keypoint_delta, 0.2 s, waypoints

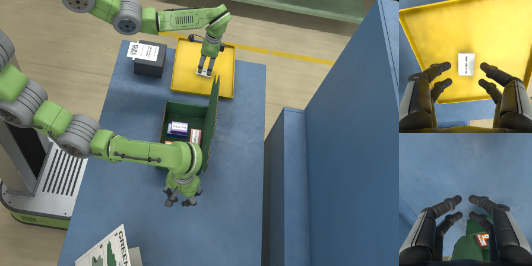R 99 1113 435, 8 100 -1, -90 8 43, 12, tips 19 -14 146, 18 14 146, -18 15 146, -18 -14 146. L 190 1185 1018, -1 100 0, 24 0 97, 54, tips 19 34 146, 18 -35 147, -18 -35 146, -18 35 147. Base. Camera 2064, 12 85 51, 99 -13 0

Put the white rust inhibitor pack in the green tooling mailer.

R500500500504500498496501502t500500500i500500500m500500500r500499500 L500526500498500491503501509t500495500i500505500m500505500r500495500 B500500500
